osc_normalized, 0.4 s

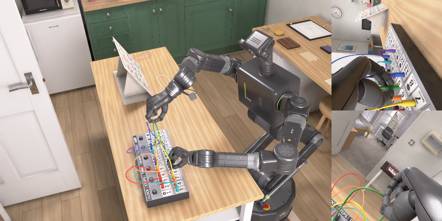R 705 41 348, 34 0 -94, 94 -1 34, 0, tips 18 40 107, 19 52 108, 6 45 62, -10 43 56, -22 42 51. L 662 89 106, 60 -29 -74, 27 95 -15, 4, tips 15 -36 124, 24 -56 126, 6 -54 125, -10 -43 56, -22 -42 51. Base. Camera 1099 955 1213, -35 -70 -63, -87 49 -6

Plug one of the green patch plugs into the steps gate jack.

[-0.005, 0.004, -0.060, 0.000, 0.000, 0.000, 1.00, 0.000, 0.000, 0.000, 0.000, 0.000, 0.000, 0.000, 0.000, 0.000, 0.000, 0.000, 0.000, 0.000, 0.000, 0.000, -0.004, 0.002, -0.039, -0.046, 0.038, -0.002, 1.00, 0.000, 0.000, 0.000, 0.000, 0.000, 0.000, 0.000, 0.000, 0.000, 0.000, 0.000, 0.000, 0.000, 0.000, 0.000, 0.000, 0.000, 0.000]
